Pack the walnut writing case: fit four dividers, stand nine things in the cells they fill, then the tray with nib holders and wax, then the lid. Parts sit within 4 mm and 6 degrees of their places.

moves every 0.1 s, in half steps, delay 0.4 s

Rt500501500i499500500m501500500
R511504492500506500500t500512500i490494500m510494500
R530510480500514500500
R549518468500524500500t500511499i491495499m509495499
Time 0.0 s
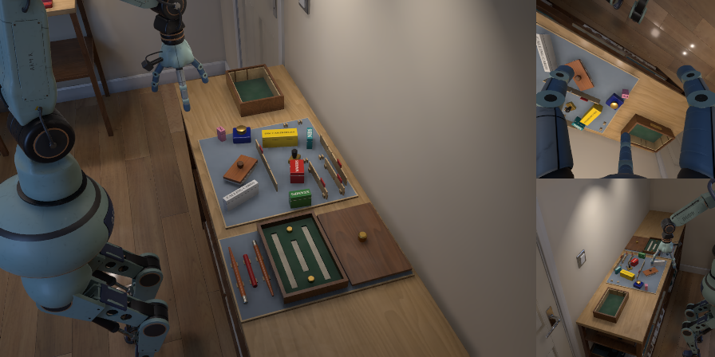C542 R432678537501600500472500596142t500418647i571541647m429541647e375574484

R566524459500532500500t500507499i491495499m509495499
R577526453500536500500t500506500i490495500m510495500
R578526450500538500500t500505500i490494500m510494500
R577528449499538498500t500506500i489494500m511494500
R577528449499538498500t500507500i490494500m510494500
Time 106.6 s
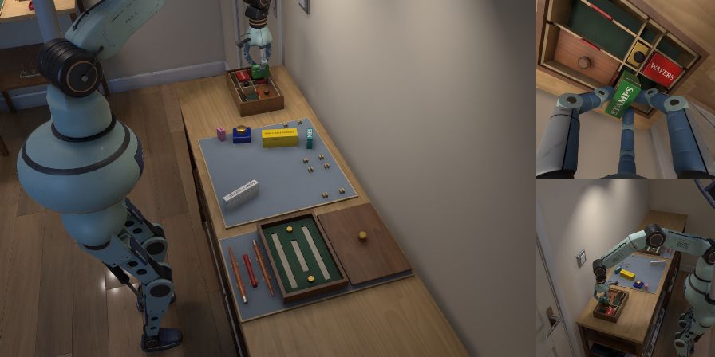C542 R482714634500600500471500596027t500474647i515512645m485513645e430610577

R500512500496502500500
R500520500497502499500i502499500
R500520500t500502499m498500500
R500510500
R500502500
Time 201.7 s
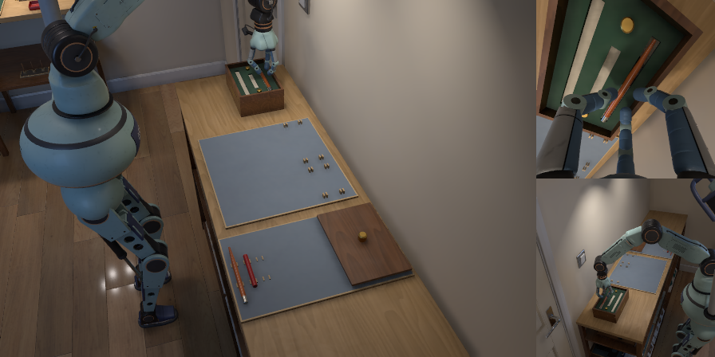C542 R487714626501600500596500529026t500479647i518511647m482511647e429600586

R493498395
R494500393
R493500391
R491498392
R490500390
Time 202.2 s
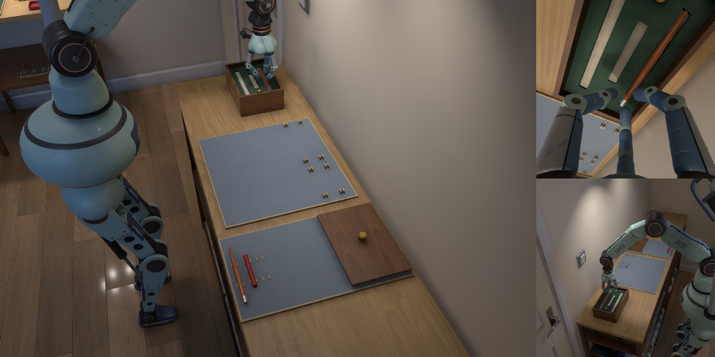C542 R486711611501600500596499529026t500479647i518511647m482511647e428592578

R491500392
R492500394
R492500394
R493500391
R493500391
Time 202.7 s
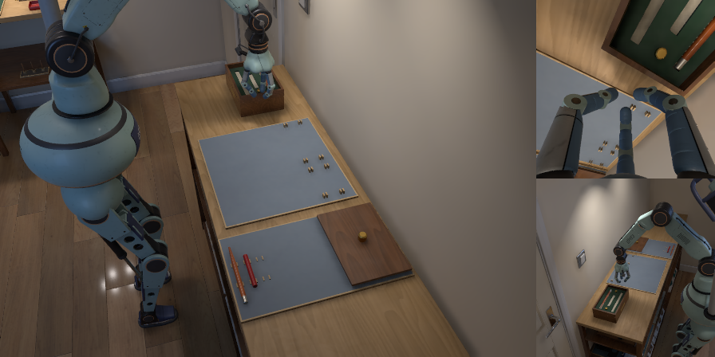C542 R484711581501600500596499529026t500479647i517511647m482511647e427584563

R492500394
R492500394
R492500394
R492500394
R492500394
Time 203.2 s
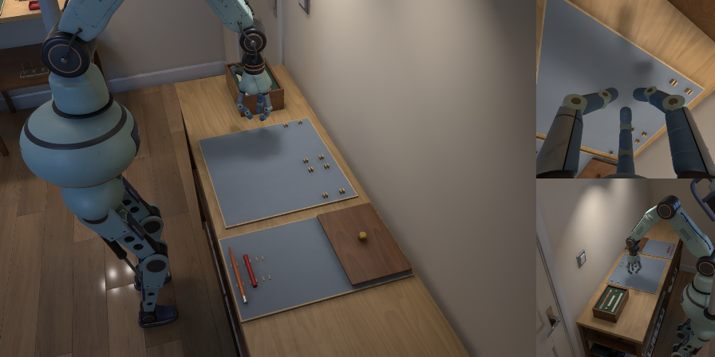C542 R482711551501600500596499529026t500479647i517511647m482511647e427580548

R494500393
R494500393
R493500391
R491500392
R493500391
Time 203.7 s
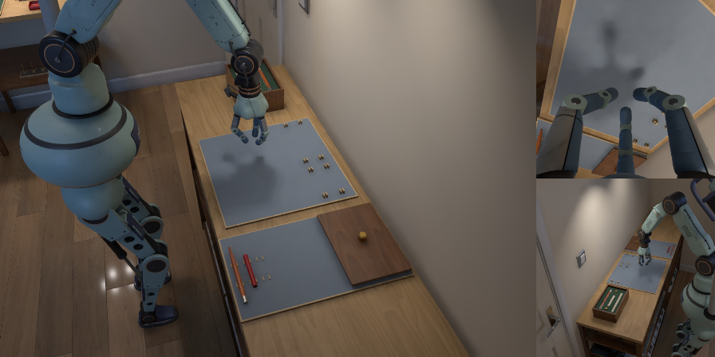C542 R479711518501600500596500529026t500479647i517511647m482511647e426580530

R493500391
R493500391500500500500
R494500393
R494500393
R493502395
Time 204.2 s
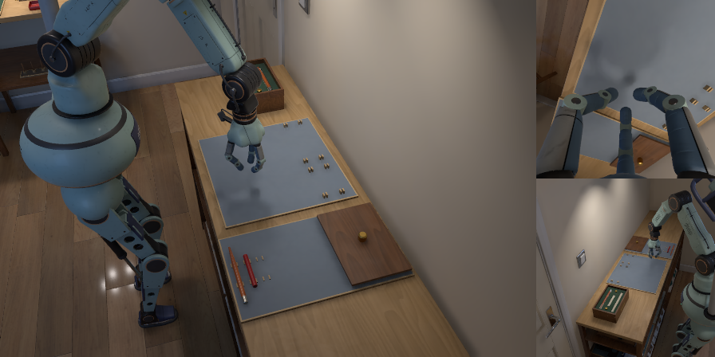C542 R477711488500600499596500529026t500479647i517511647m482511647e425584514

R493500391
R493500391
R493500391
R493502391
R494504397
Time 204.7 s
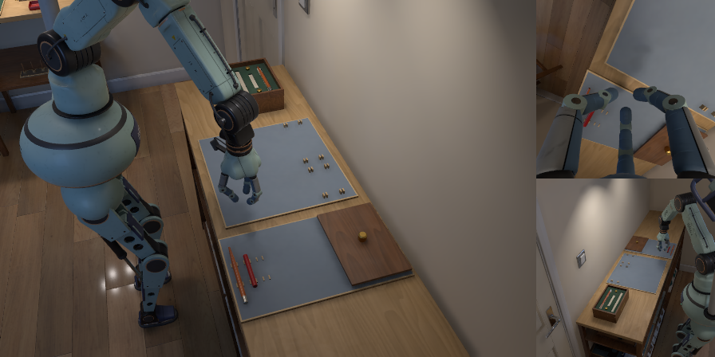C542 R475711459500600500596500529026t500479647i517511647m482511647e424592499

R493516413
R495530435
R498546465
R500556491
R501558502
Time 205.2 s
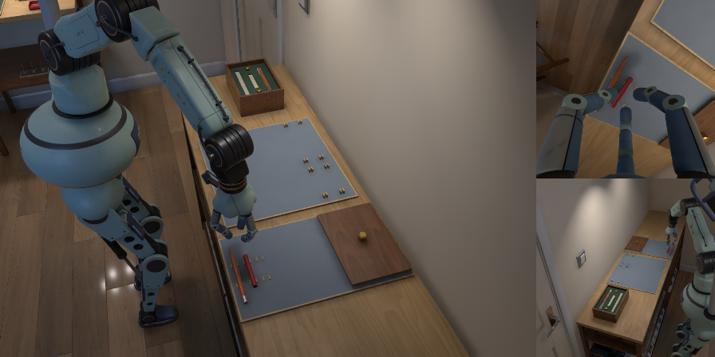C542 R473711432500600500596500529026t500479647i517511647m482511647e422603486

R501550502499500498500
R500530500
hold
hold
hold
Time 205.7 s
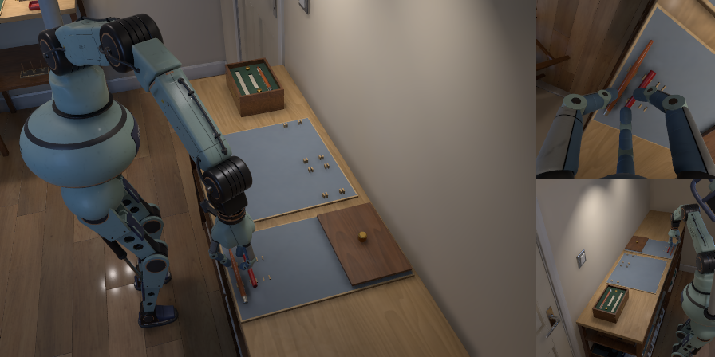C542 R472723423500600500596500529026t500479647i517511647m482511647e424615479

R503512501
R503524501499500503500
R502530499
R502526499500500500500
R500516500
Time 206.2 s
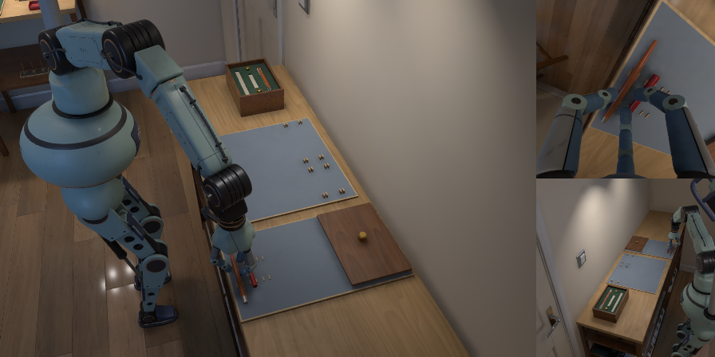C542 R472727423501600499596500529026t500479647i517511647m482511647e424618479

hold
Rm500499500
hold
Rt500506500i496497500m505497500
hold
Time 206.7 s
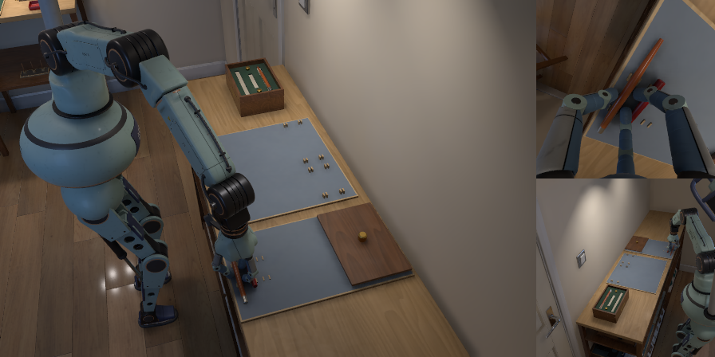C542 R473733423500600499596500529026t500479647i517511647m482511647e425622478

Rt500506500i496497500m505497500
R500502500t500502499i498499499m502499499
Rt500505497i494496496m506496496
Rt500508495i490494494m510494494
Rt500510495i490493494m510493494
Ri492494496
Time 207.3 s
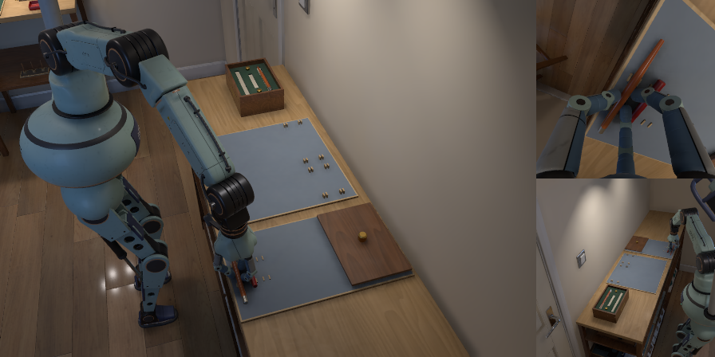C542 R472733423500600499596500529017t500484647i514509647m486509647e425622478

Rm505495497
hold
hold
R502494499
R502486499
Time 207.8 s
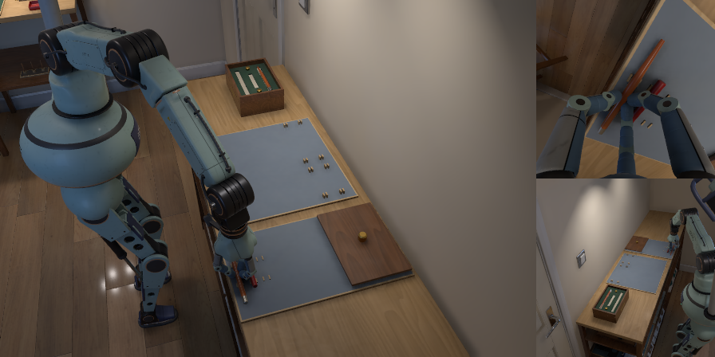C542 R472734423500600499596500529007t500485646i507507643m493507643e425622478

R500472500
R500458500
R500448500
R500446500
R500444500
R499446503
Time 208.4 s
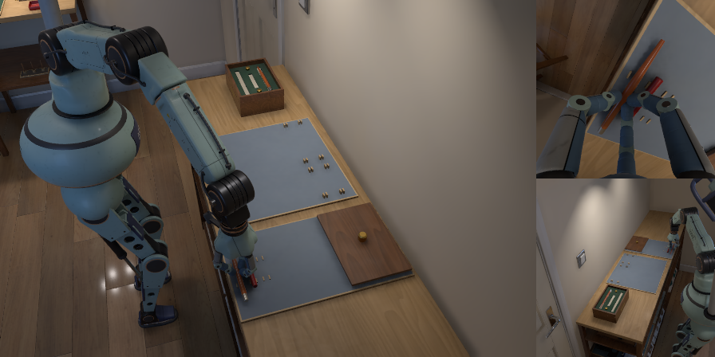C542 R473729423500600499596500529007t500485646i507507644m493507644e424618479

R499448519
R498458539
R498476569
R499490593
R499496606
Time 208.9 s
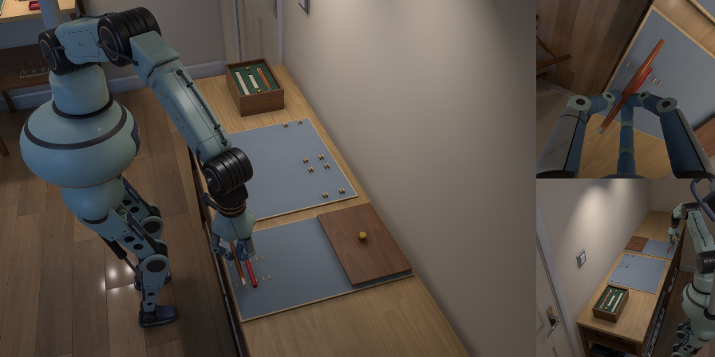C542 R473715423500600499596500529007t500485646i507507644m493507644e423610481

R496500608
R495500607
R496500606
R497500607
R498500609
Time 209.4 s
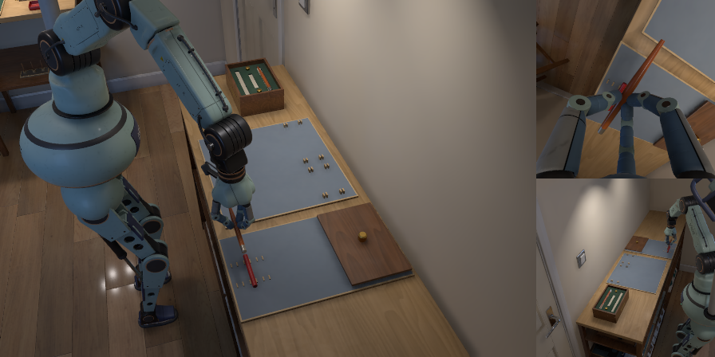C542 R472709444500600499596500529007t500485646i507507644m493507644e422595493

R497500607
R496500608
R496500610
R498500609
R497500607
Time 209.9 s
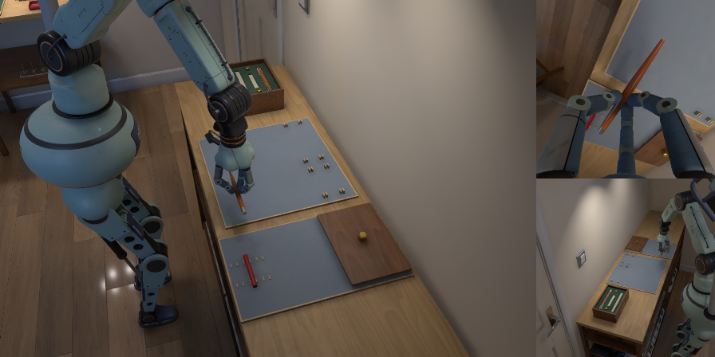C542 R472710473500600499596500529007t500485646i507507644m493507644e422584509

R496498606
R496500606
R497500607
R497500607
R497500607
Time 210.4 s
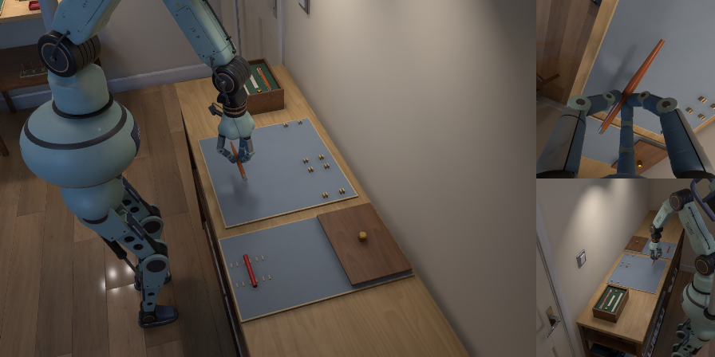C542 R471710506500600499596500529007t500485646i507507644m493507644e421577527

R496500606
R497500607
R498500609
R497500607
R497500607
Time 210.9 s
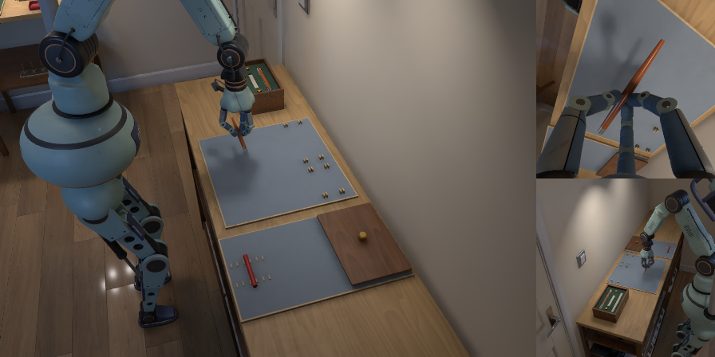C542 R470710533500600499596500529007t500485646i507507644m493507644e421575539

R497500607
R498500605
R500500608
R498500609
R497500607
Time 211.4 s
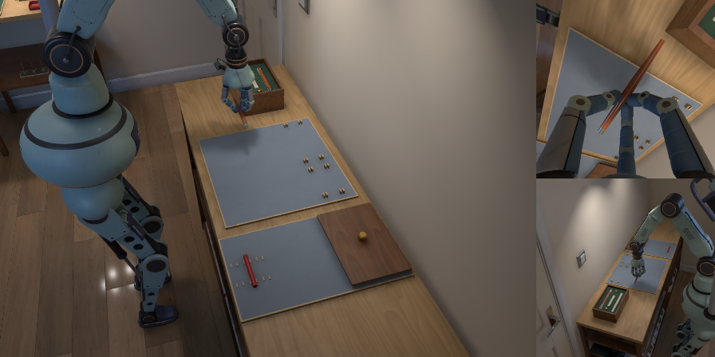C542 R469709566500600499596500529007t500485646i507507644m493507644e420576557

R498500609
R498500605
R496502601
R497508594
R500520565
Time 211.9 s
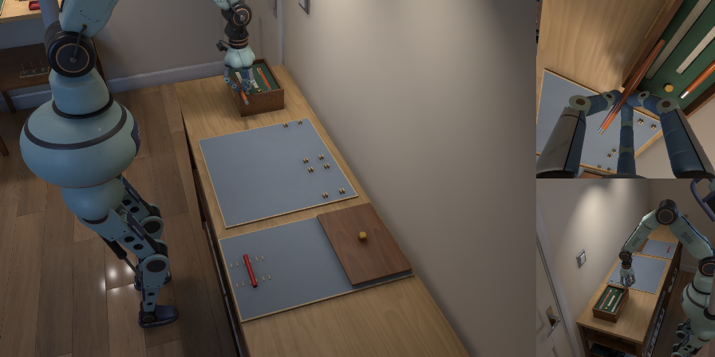C542 R469709593500600500596500529007t500485646i507507644m493507644e419579569

R501528536
R501520515
R500506504
hold
hold
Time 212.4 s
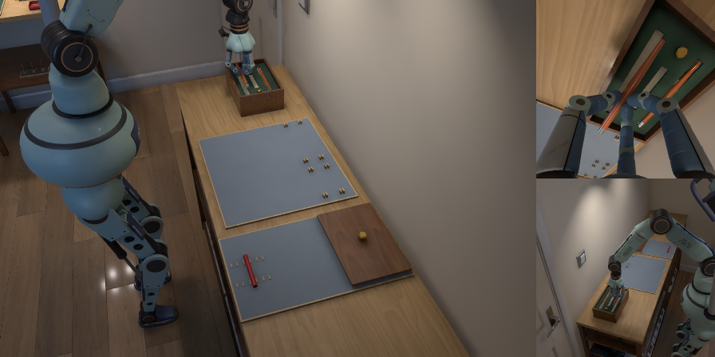C542 R468712618500600500596500529007t500485646i507507644m493507644e420586582

R499508498501500502500
R499518498499502503500
R500524500
R500524500
R500514500
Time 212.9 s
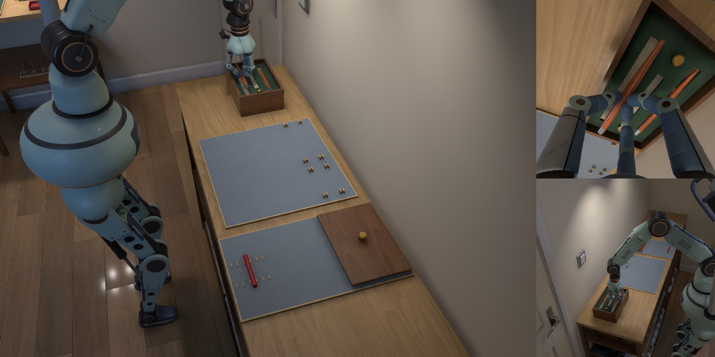C542 R468714620500600500596500529007t500485646i507507644m493507644e420588584

R500504500
hold
hold
Rt500508496i497495497m504495497
Rt500502499i502499500m498499500
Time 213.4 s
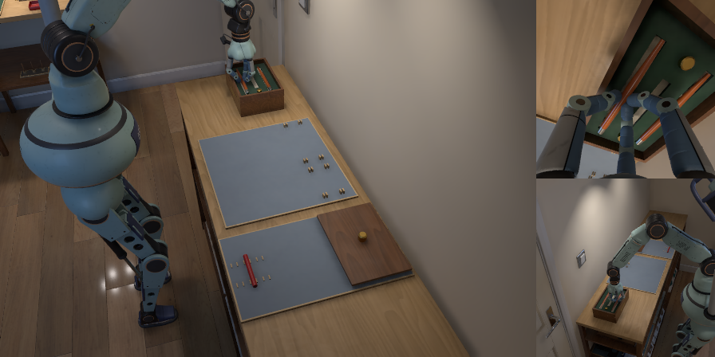C542 R468719620499600500596501528007t500485646i507507644m493507644e423591585

Rt500496500i509502502m492502502
Rt500494501i511503503m489503503
Rt500494501i510504503m490504503
Rt500497501i505503502m495503502
R500496500
R500490500
R500482500
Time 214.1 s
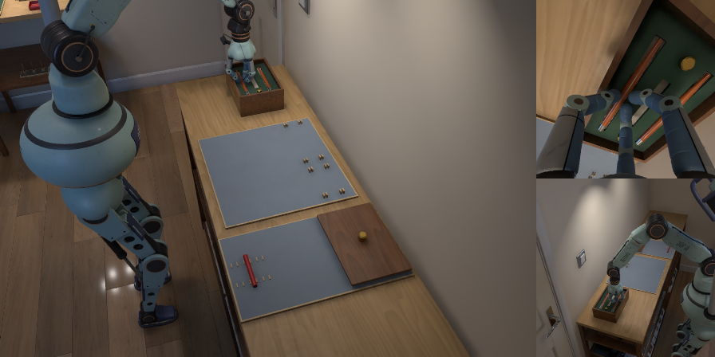C542 R468719620499600500596501528016t500482646i513508645m487508645e423591585

R500474500
R500476500
R500488500
R500496500
hold
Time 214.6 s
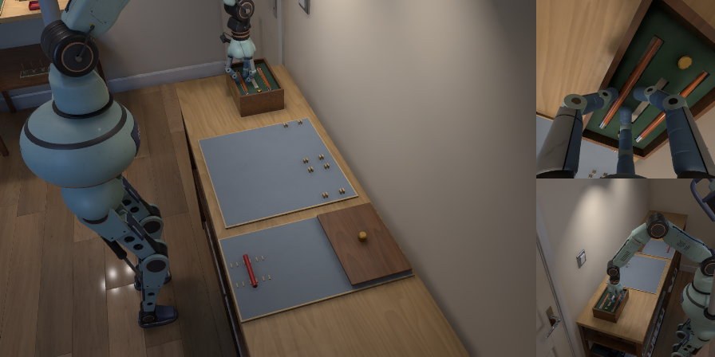C542 R468717620499600500596501528026t500480647i518511647m482511647e422590585

hold
R501490479t500498500i501500500m499500500
R503480453
R505482423
R506492402
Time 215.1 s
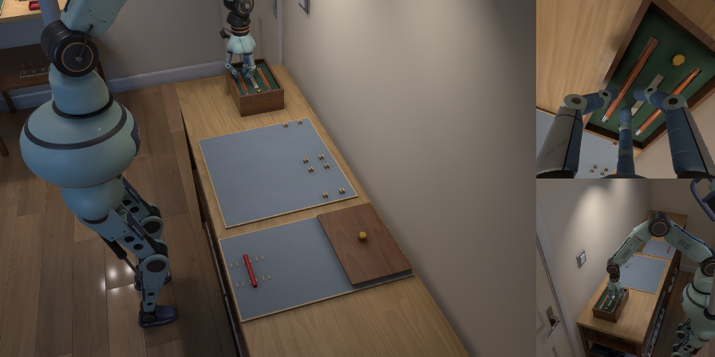C542 R468714620499600500596501528026t500480647i518511647m482511647e421588584

R507498393
R508500390
R507500393
R506500391
R505500389
